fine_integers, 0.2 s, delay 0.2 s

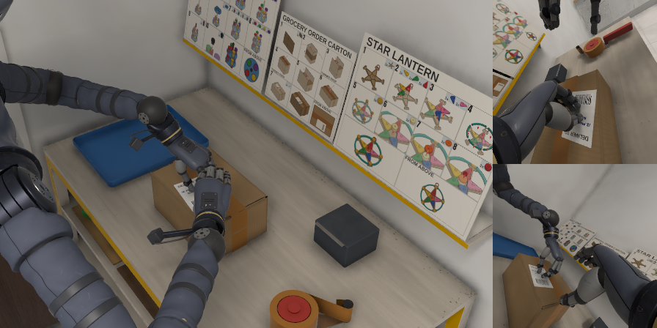R 464 -91 1063, 36 62 -70, 34 61 72, 83, tips 15 -2 124, 21 96 126, 4 96 125, -12 96 122, -28 97 106. L 500 54 961, 5 -7 -100, -55 83 -9, 10, tips 15 -34 124, 21 -59 125, 4 -60 125, -13 -60 122, -27 -62 109. Base. Camera 29 -1054 1993, 38 68 -62, 88 -48 0
46415,-9073,106256,6945,26306,11139,8302,1518,-198,12447,2098,9605,12576,393,9602,12549,-1242,9629,12202,-2795,9667,10632,50036,5436,96136,-8961,29804,-1302,995,1501,-3430,12446,2086,-5886,12540,401,-5964,12524,-1250,-5968,12189,-2726,-6176,10915,0,0,0

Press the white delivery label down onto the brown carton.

46478,-9089,106207,6953,26312,11146,8330,1537,-204,12445,2093,9626,12572,396,9623,12549,-1237,9650,12200,-2778,9634,10681,50060,3632,97053,-8961,29822,-1266,974,1487,-3428,12451,2085,-5908,12475,402,-5950,12448,-1252,-5961,12191,-2733,-6229,10902,6,0,-5
